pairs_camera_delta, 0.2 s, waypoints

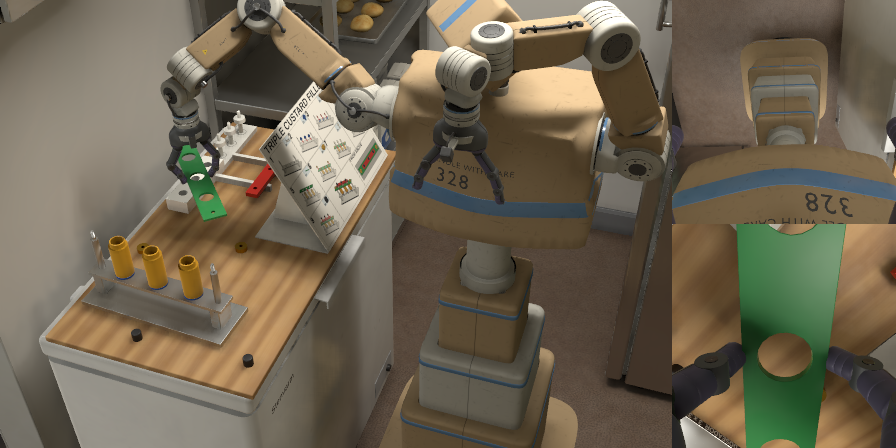R -329 -115 2128, 5 77 63, 93 -26 24, 48, tips 0 -32 146, 0 32 146. L 215 -60 1585, 5 78 63, -93 -19 31, 126, tips 0 75 146, 0 -74 147. Base. Camera 1390, -5 -78 -63

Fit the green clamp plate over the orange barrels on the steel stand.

R: position x=-12 y=+21 z=-44 rotation rx=-1.1 ry=-7.1 rz=-5.3 grip=-15 thumb thumb_x=+0 thumb_y=+23 thumb_z=-7 index index_x=+0 index_y=-33 index_z=-11 | L: position x=+0 y=+0 z=+0 rotation rx=+0.1 ry=+0.0 rz=+0.0 | base forward=+0 left=+0 turn_left=+0.0
